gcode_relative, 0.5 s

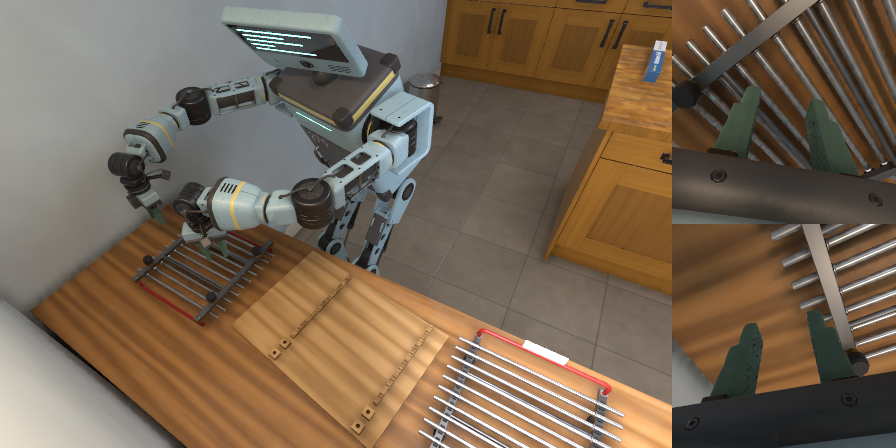R 657 -237 946, 0 0 -100, -9 100 0, 38. L 595 43 944, -1 -1 -100, 84 -54 0, 38. Base. Camera 765 837 1754, -43 -55 -71, -74 67 -8

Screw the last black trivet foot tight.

T1 G91 G1 X2.2 Y-1.0 Z-0.4 A-0.1 B-0.4 C4.4 S37.7
T2 G91 G1 X24.1 Y-3.6 Z1.1 A0.1 B0.2 C36.7 S37.8
